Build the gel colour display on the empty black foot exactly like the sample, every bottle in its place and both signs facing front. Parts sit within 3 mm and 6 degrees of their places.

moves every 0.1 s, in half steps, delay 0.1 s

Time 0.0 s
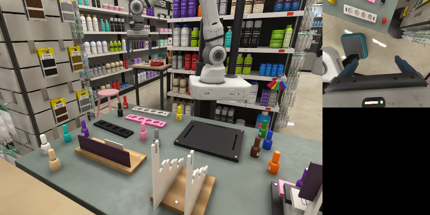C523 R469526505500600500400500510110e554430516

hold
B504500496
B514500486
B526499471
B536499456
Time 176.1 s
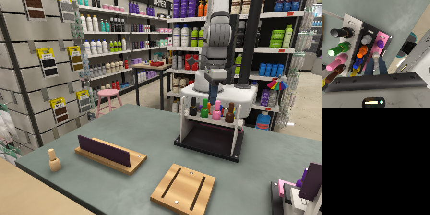C523 R547563404500600500499500600014e558428458

R500524500
R500512500
hold
hold
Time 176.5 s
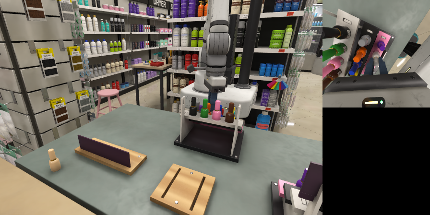C523 R547566405500600500499500600014e557429454

hold
hold
hold
R500500500
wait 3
R500504500
R500508500
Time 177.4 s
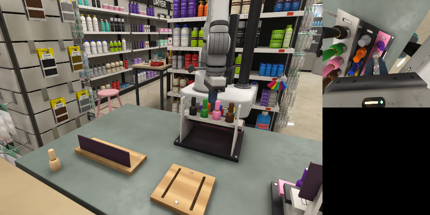C523 R547567405500600500499500600014e557429454

R498510499
R498510499
R498510499
R500508500
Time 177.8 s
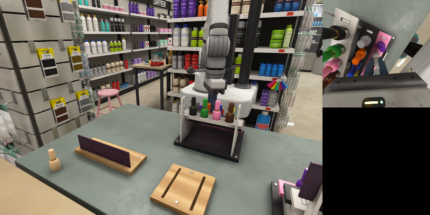C523 R547569404500600500499500600014e556430451

R500508500
R500508500
R500508500
R500508500
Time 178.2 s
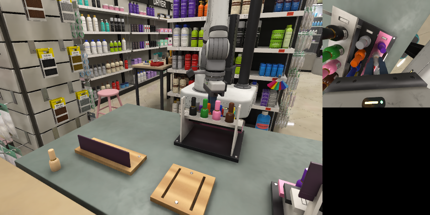C523 R547571404500600500499500600014e556431449

hold
hold
R500500500
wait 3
R500500500500500500510
hold
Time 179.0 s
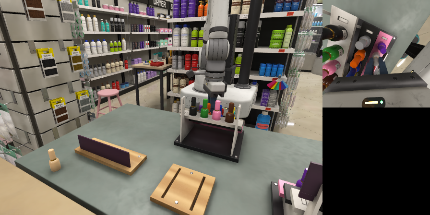C523 R547571404500600500499500600014e556431449

hold
hold
R500498500
R500478500
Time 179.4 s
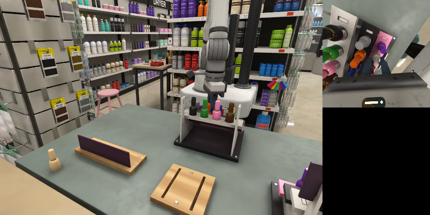C523 R547571404500600500499500600024e556431449

R498454499
R487426501500504500500
R473410499500506500503
R446416494500510500500
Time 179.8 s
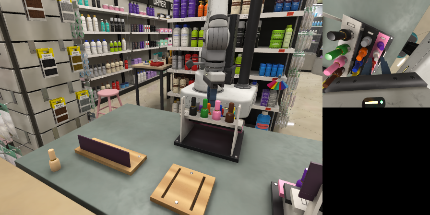C523 R544557404500600500501500600026e558428464

R420438491500514500500
R400472487502516501500
R392498487502516501500
R390516485502516501500
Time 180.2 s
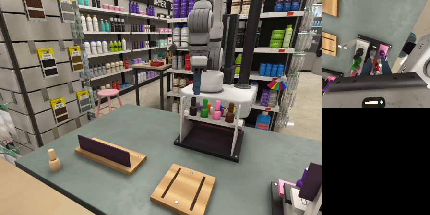C523 R525549402501600500512500599027e555428464

R389522482499518502500
R391526474499518502500
R394526465499516502500
R400528450501516502500
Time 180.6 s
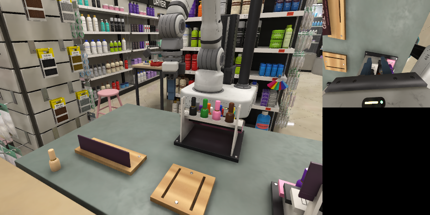C523 R503554397501600500524500597027e543431452

R407528439501516502500
R416528427500516500500
R425528419500516500500
R430526413499516502500
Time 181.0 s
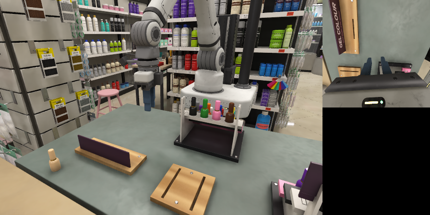C523 R485559383501600500535499594027e530440438

R436526408499516502500
R440528407499516502500
R442530408499514502500
R449534420498510501500
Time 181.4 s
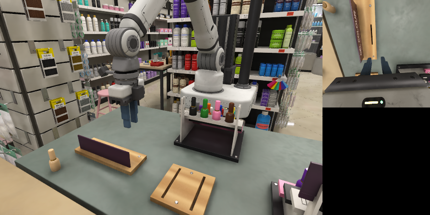C523 R472565364500600501545499589027e520452424

R460536435
R475534462
R492526485
R501514498
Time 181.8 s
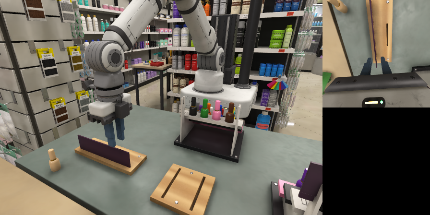C523 R466571355500600500547500588027e514461417

hold
R500502500500502500500
hold
R499500502500500500500
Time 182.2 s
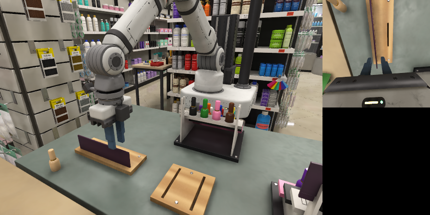C523 R466572355500600500547500588027e514462417

hold
R500498500
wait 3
R486510506
R474522512500500500489
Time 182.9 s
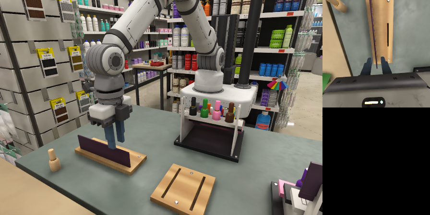C523 R466573356500600500547500588027e514462417

R474536514
R483542510
R493536504
R498526501
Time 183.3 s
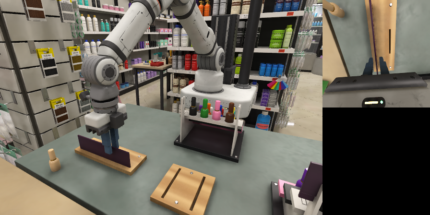C523 R462580358500600500547500588016e510466415

R500512500
hold
R500500500
R500500500500500500484
hold
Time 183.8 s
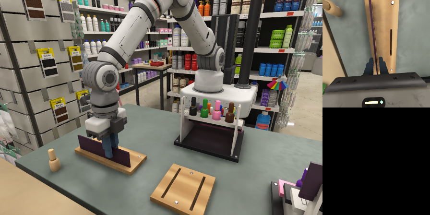C523 R461582358500600500547500588015e509467415

hold
hold
hold
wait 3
R506476502
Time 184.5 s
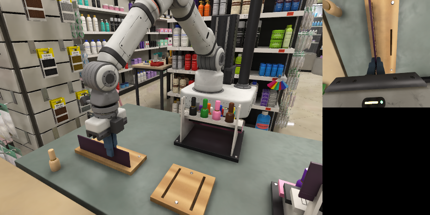C523 R461582358500600500547500588003e509467415

R515454504
R542438507
R572436509
R588438512
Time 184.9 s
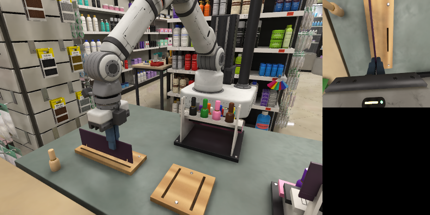C523 R467573358500600500547500588003e516458419

R592442513
R594444513
R594446513
R596446514
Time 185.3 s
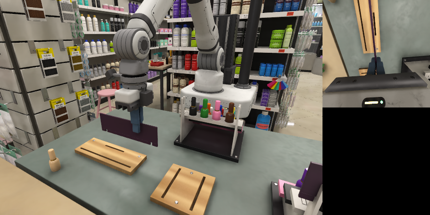C523 R487561361500600500547500588003e529446426

R596446514
R594446513
R594448513500500500500
R594448513
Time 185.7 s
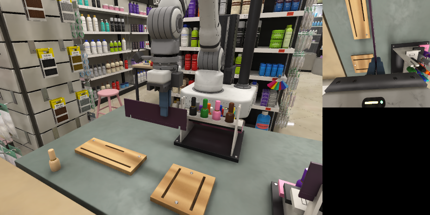C523 R506550363500600500547500588003e542438434

R596448514
R596448514
R596450514
R594456511
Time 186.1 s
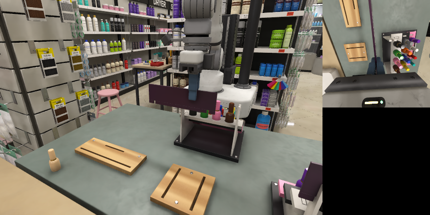C523 R526539366499600500547501588003e552432444

R592464513
R572486509
R546506506
R520516501
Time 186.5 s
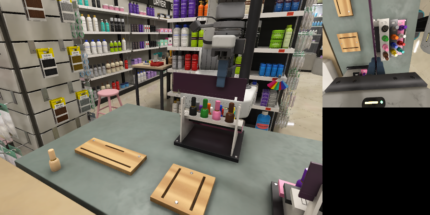C523 R543534369499600500547501588003e557431449

R506516500
hold
hold
hold
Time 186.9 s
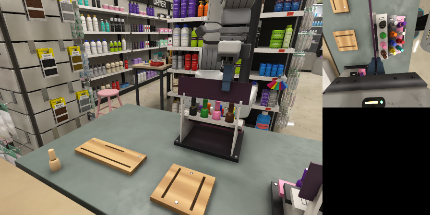C523 R545537369500600500547500588003e557431448

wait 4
R500502500
R498506499
R498508499
R498506499
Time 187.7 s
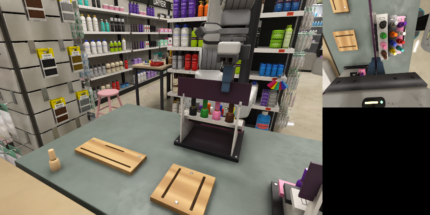C523 R545538368500600500547500588003e557431448

R500506500
R500508500
R500510500
R500512500
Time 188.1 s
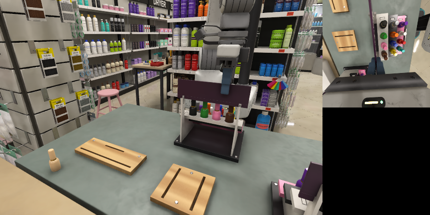C523 R544539368500600500547500588003e557431447

R500510500
R500510500
R500510500
R500510500
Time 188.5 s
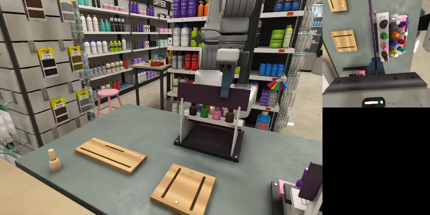C523 R544542368500600500547500588003e556432445

R500510500
R500510500
R500510500
R500510500
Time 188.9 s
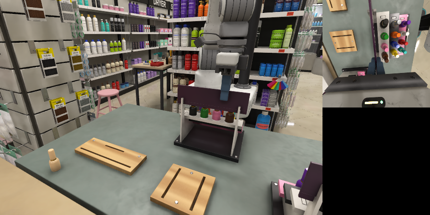C523 R544544368500600500547500588003e556432444

R500510500
R500510500
R500510500
R500508500
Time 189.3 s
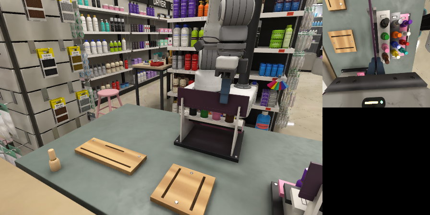C523 R545546368500600500547500588003e556433443

R500506500
hold
hold
R500500500
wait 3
R500500500500500500515
hold
hold
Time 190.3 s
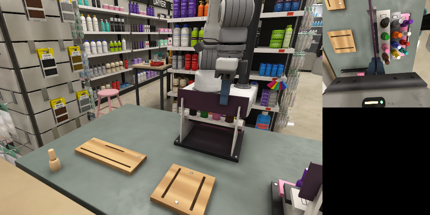C523 R545547368500600500547500588003e556433443

hold
hold
hold
R500490500500500500540
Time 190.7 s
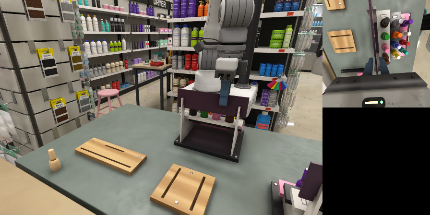C523 R545547368500600500547500588018e556433443

R500470500500500500540
R499442504500500500540
R501416513500500500540
R505404528500500500540
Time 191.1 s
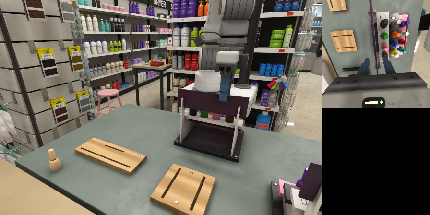C523 R544539369500600500547500588049e557430450

R510412555500500500540
R512432572500500500540
R510454569500500500538
R507476550
